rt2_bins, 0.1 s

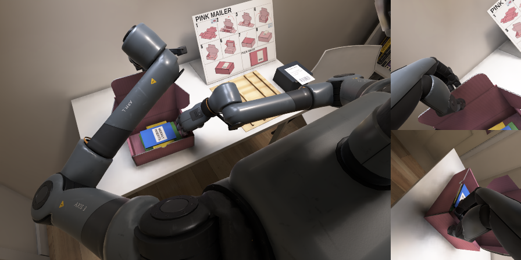R 473 19 845, 38 -3 -92, 10 99 1, 7, tips 17 34 124, 24 58 125, 6 57 125, -13 57 122. L 589 91 1056, 14 -2 -99, -98 12 -14, 22, tips 17 -28 124, 25 -66 125, 6 -66 125, -13 -40 67. Base. Camera 42 225 1501, 52 -28 -81, -48 -88 0

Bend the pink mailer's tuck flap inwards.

0 128 128 128 128 128 128 255 129 137 126 127 122 127 128 126 127 128 126 128 128 128 128 128 128 128 218 128 126 128 128 130 128 128 130 128 128 128 128 128 128 128
